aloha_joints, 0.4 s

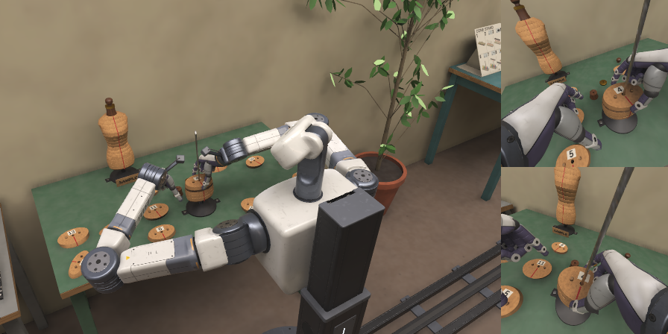R joints 93 17 -91 105 51 -69 105, 544 110 913, 4 42 -91, 100 -1 4, 49, tips 16 3 125, 15 89 126, 6 45 62, -10 43 56, -22 42 51. L joints 62 70 -52 122 73 -62 58, 519 220 928, 2 -43 -91, -100 2 -2, 64, tips 15 7 125, 15 -100 125, 6 -43 74, -10 -41 66, -21 -39 59. Torso joints 567. Base. Camera -626 592 1889, 69 -42 -59, -51 -86 1
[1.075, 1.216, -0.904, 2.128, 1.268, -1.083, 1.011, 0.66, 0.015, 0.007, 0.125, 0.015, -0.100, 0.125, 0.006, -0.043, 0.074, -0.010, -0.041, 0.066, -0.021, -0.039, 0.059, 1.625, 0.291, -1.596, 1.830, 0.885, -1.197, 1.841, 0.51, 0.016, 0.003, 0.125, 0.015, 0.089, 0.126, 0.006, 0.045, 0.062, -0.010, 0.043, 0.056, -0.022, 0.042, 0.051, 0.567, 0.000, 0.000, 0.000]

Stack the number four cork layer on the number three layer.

[1.083, 1.214, -0.900, 2.126, 1.275, -1.092, 1.009, 0.66, 0.015, 0.007, 0.125, 0.015, -0.100, 0.125, 0.006, -0.044, 0.074, -0.010, -0.041, 0.065, -0.021, -0.039, 0.059, 1.625, 0.289, -1.616, 1.829, 0.875, -1.182, 1.855, 0.35, 0.016, 0.017, 0.125, 0.016, 0.076, 0.126, 0.006, 0.045, 0.062, -0.011, 0.043, 0.055, -0.022, 0.042, 0.050, 0.564, 0.000, 0.000, 0.000]
